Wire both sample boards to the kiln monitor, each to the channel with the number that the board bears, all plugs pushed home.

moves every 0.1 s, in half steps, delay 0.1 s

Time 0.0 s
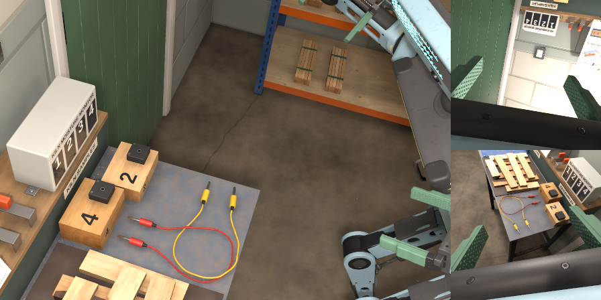C549 R565683497442550436419465547110e587712584 L584691385422529555442499418110e625744320

hold
B505501496
B517502484
B533504470
B546505459
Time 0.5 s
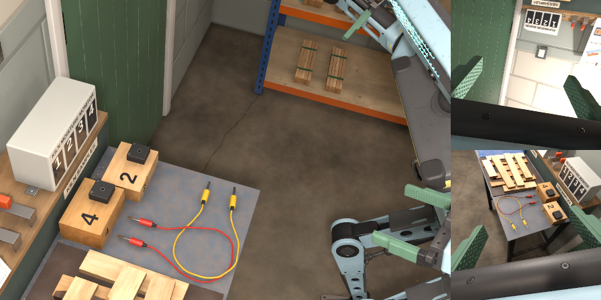C549 R561682501438549439421465551110e586712586 L575690388424528559439499421110e612744321

B553506453
B552506453
B545505459
B532503470
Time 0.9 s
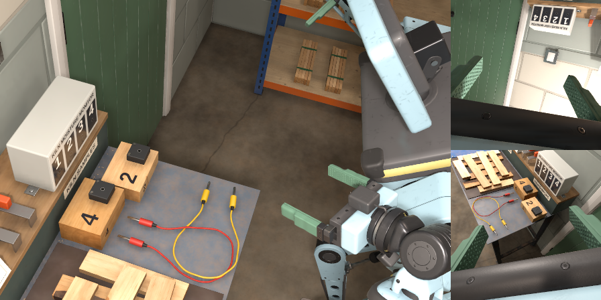C549 R543683512431550448429466561110e582713593 L542691399433529568428500430110e572744327

B516502485
hold
hold
hold
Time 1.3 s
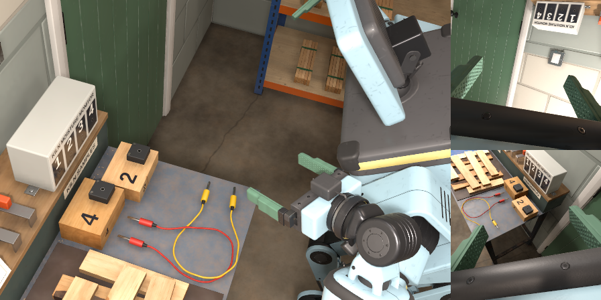C549 R542682514430550449430465563110e581713595 L538691401435529570427499432110e564744329

hold
hold
hold
hold
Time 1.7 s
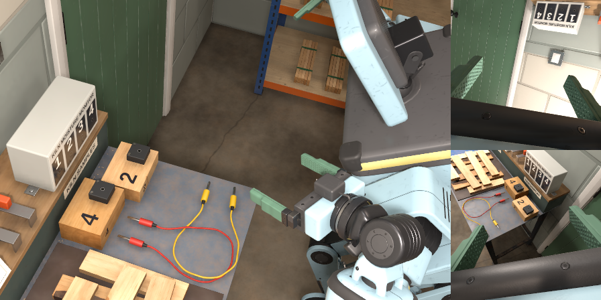C549 R542683515430550449430465563110e581712595 L537691401435529570427499432110e564744329

R500498500 L500498500
R500490500e498492498 L500490500e506490496
R502476500e498480496 L502476500e512476495
R504462498500500502500e502466496 L504462498500500502500e514464495
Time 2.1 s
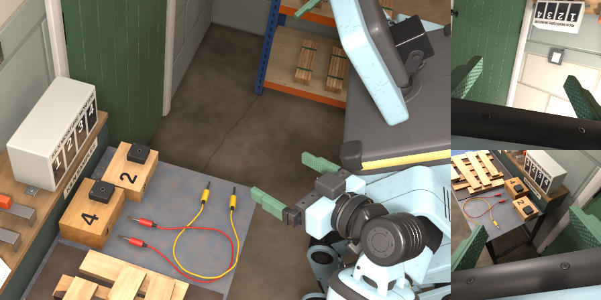C549 R542680515430550449430465563110e581710594 L537688401435529570427499432110e566741328

R504452498e502456496 L502454498e516452493
R502442500e500450492 L502444500e521440487
R502448500e502452494 L502448500e516446491
R502454500e506456496 L502452500e510452496
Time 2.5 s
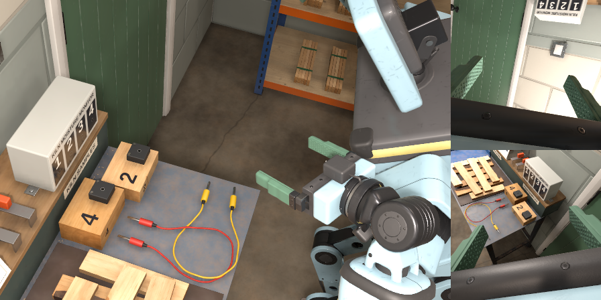C549 R543668514429549449431465563110e581700593 L538677401435528570427499432110e570729326

R500456500e510458498 L502456500e508458500
R502452500500500502500e510454498 L502454500500500502500e508458500
R502454500e512456499 L502456500e508460500
R502458500e512458499 L500456500e510458500
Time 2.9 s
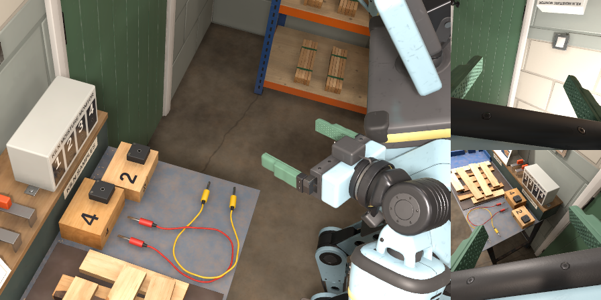C549 R543658514429549449431464563110e584691593 L539667401435528570426498432110e572720326

R500458500e516458499 L500456500e512458501
R500458500e518456499 L500456500e512458503
R498462502e520458499 L498460500e514462503
R496472502e522466499 L496470500500500498500e516470505
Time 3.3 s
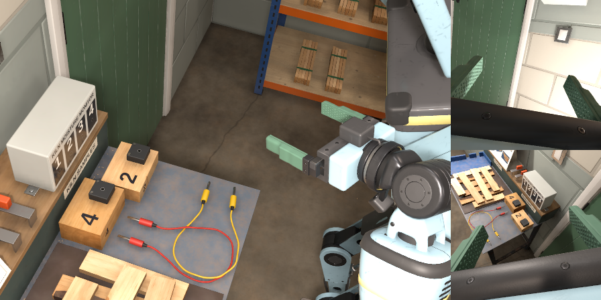C549 R543649514429549449431464563110e587682592 L538657401435528570426498432110e574711326

R492484502500500498500e522478499 L494484502e514484507
R492500502500500496500 L494498502500500498500e512494503
R494508502 Le506498498
L498502500
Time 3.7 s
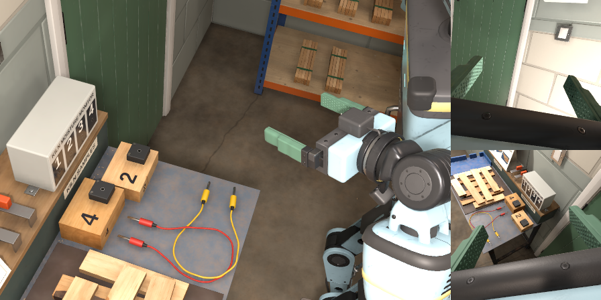C549 R541649515430550449430466563110e590680592 L537656401435529571426500433110e576709327

hold
hold
hold
Le516490491
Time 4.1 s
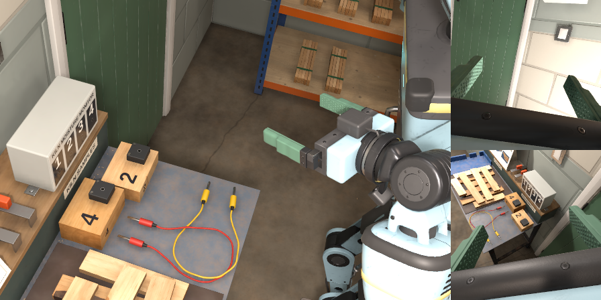C549 R542648515430550449430466563110e590679592 L537656401435529570426499432110e576709327

Le533484482
Le537482480
Le535484482
L502500500500500500500e531486485
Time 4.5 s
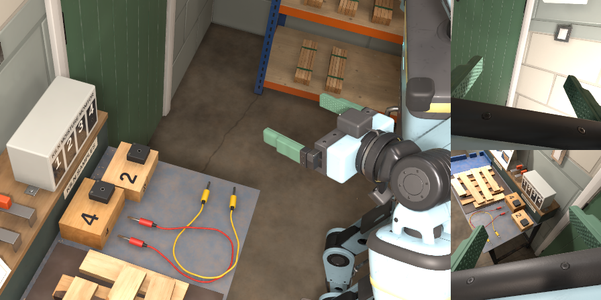C549 R542648515430550449430466563110e590679592 L537656401435529570426499432110e584706323

Le527486487
Le527486487
L500500498e527486489
Le522488491
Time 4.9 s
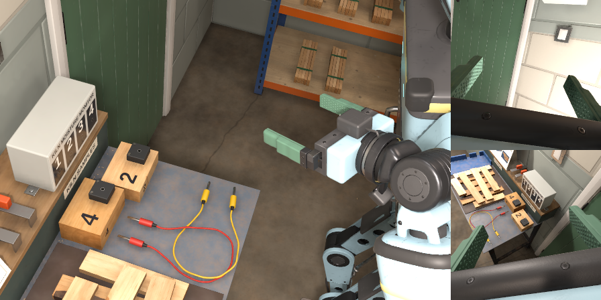C549 R542648515430550449430466563110e590679592 L537656401435529570426499432110e590703320

L500500500500500500460e518488493
L492506506506502494460e512494497
L481512513513508487460
L467526522523514475460
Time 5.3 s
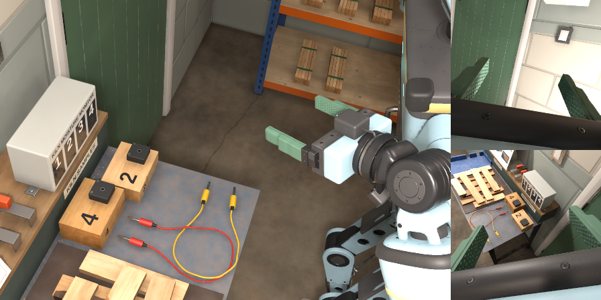C549 R542648515430550449430465563110e590679592 L535657403438529573425506434080e592701319

L454540534534518466460
L446552540544518460466
L446558542548516456500
L448564542552514456500
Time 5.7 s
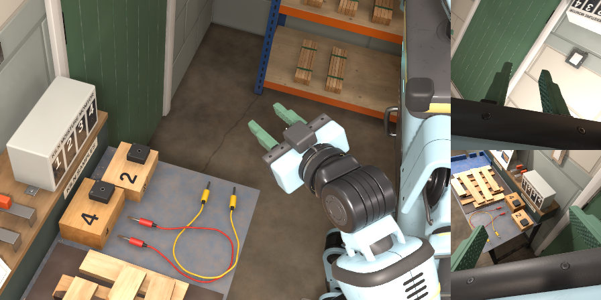C549 R542648515430550449430466563110e590679592 L524668411456520588425545452032e592705320

L452566540554508456500
L454566536556502455500
L458564532556498455500
L461564526556494457500e503574530
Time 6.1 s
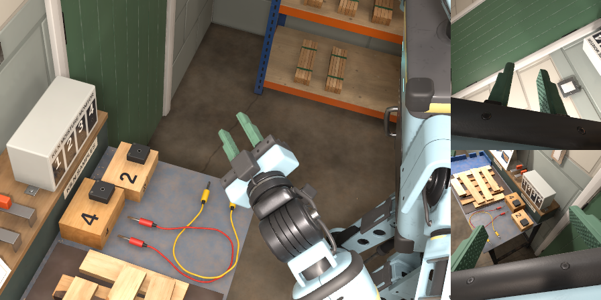C549 R542648515430550449430465563110e590679592 L514682418462495592445581481032e591717324

L463566522554490456500
L463566516552484454500
R500500500 L463568514550482454500
L465568510548480454500
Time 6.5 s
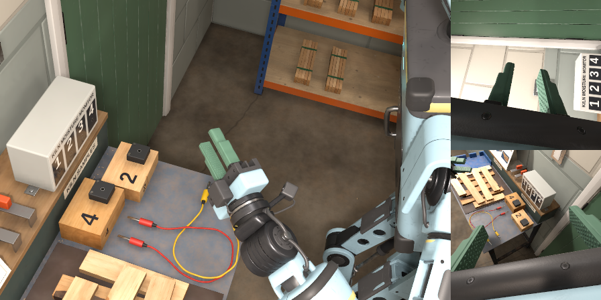C549 R542648515430550449430465563110e590679592 L506697422448475581476596514032e593733332

L464572508544478452500
L466576506542476450500
L466580506540474448500
L468584507539474446500
